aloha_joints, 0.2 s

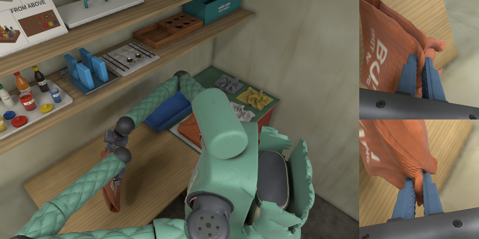R joints 62 60 -71 136 48 -78 -31, 639 -202 345, 51 14 -85, 82 22 53, 11. L joints 94 24 -106 131 56 -94 34, 588 -23 345, 50 12 -85, 83 22 52, 9. Torso joints 871. Base. Camera 94 573 1440, 15 -69 -71, -98 -21 0
[1.632, 0.417, -1.843, 2.281, 0.979, -1.642, 0.597, 0.08, 1.074, 1.047, -1.243, 2.372, 0.839, -1.369, -0.534, 0.10, 0.871, 0.000, 0.000, 0.000]

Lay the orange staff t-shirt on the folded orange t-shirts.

[1.633, 0.417, -1.844, 2.281, 0.979, -1.643, 0.596, 0.05, 1.074, 1.047, -1.243, 2.373, 0.838, -1.369, -0.532, 0.06, 0.871, 0.000, 0.000, 0.000]
